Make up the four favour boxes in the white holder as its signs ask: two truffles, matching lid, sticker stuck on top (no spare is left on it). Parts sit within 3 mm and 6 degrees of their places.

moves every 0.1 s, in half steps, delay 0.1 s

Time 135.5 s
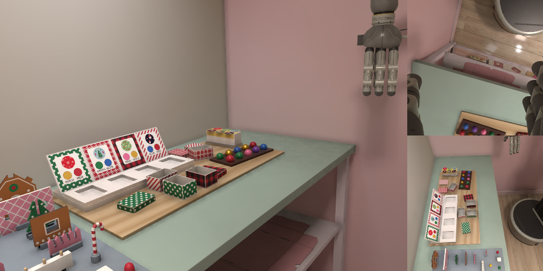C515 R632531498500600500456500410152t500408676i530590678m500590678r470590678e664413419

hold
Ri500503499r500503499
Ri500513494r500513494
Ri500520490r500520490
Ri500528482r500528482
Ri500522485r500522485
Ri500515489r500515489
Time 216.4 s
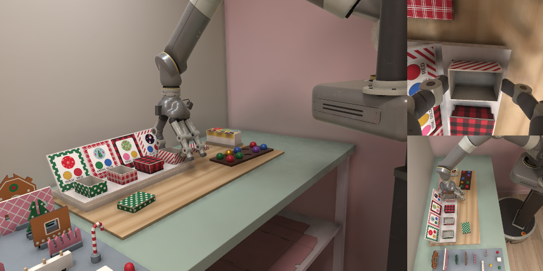C515 R470577508495600498577503436072t500451676i530608669m500546678r470609669e532444460

R496506498
R500506500e492508489
R501504502e493504490
hold
hold
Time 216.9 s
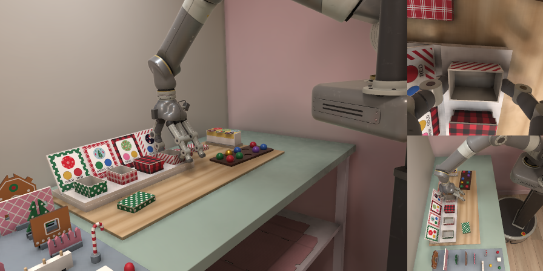C515 R469578508500600500577500436072t500451676i530608669m500546678r470609669e528448455

R500500500r500499500
R500498500t500501500m500498500
R500490500t500499500m500501500r500501500
R500480500t500498500m500502500
R500468500t500497500m500503500
R502464499t500496500m500504500
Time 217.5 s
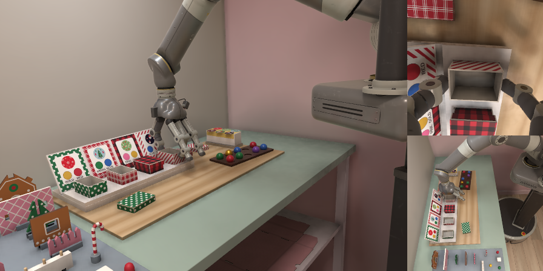C515 R469576508500600500577500436074t500450676i530608669m500548678r470611668e528447455

R500474500t500496500r500500499
Ri500508495r500505496
Ri500512491r500508494
Ri500512491m500501500r500512491
R506498501t500504500i500509492m500496500r500511491
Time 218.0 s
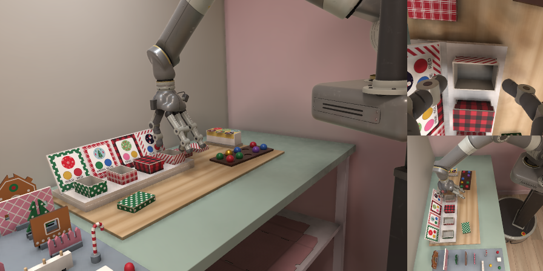C515 R469571508500600500577500436082t500446676i530616665m500551678r470614666e529444454

R520494510499498498500t500512500m500488500
R538488521t500512500m500488500
R564488535498496497500t500512500m500488500
R584490545496494495500t500512500m500488500
R592496549495492494500t500512500m500488500
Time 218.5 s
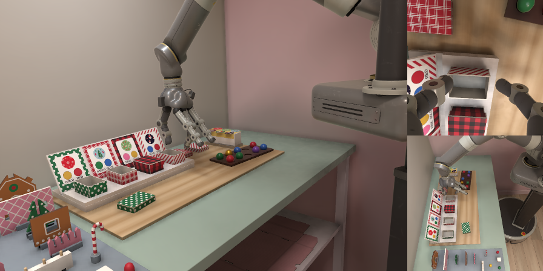C515 R478569512501600499578499437060t500457676i530621660m500540678r470624657e533441456

R592498549495492494500t500512500m500488500
R592498549495492494500m500498500
R593500550495494494500t500504499i500502498m500495499r500497502
R593500550495494494500t500503500i500503497m500496500r500500499
R592502549495492494500m500497499r500500499e531494542
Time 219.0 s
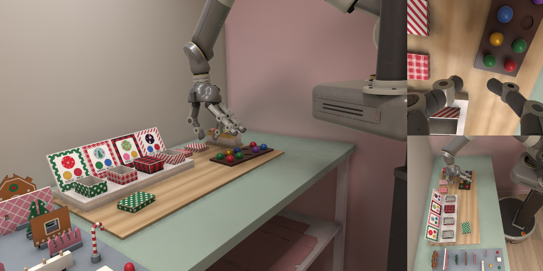C515 R503568525507600495582492443034t500470676i530621660m500528678r470624658e541436466

R589510545497492492500t500504499i500501499m500496499r500497503e527500542
R581520541497494492500t500501500i500504496m500499500r500501499
R554534529496496495500t500503499i500503498m500496499r500499501
R525542514498496497500t500502501i500505495m500500501r500503498
R508528504500498497500t500502500i500504497m500498500r500501500
